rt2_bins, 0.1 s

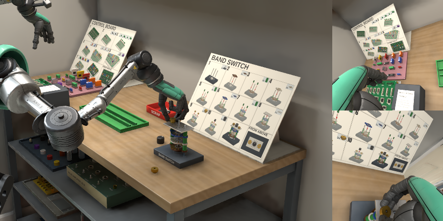R 285 -671 973, 0 0 -100, 41 -91 0, 13, tips 14 33 124, 24 60 125, 6 64 125, -10 40 59, -21 40 54. L 507 -67 1127, 0 0 -100, -100 0 0, 96, tips 15 12 123, 21 -106 124, 4 -106 125, -13 -107 122, -28 -104 102. Base. Camera -1091 -1107 1525, 89 30 -34, 32 -95 1

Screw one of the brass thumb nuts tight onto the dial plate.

0 128 128 128 128 128 163 215 128 128 128 128 128 128 128 128 128 128 128 128 128 128 128 128 128 128 128 128 128 0 128 128 128 128 128 128 128 128 128 128 128 128 128 128 128 128 128 128
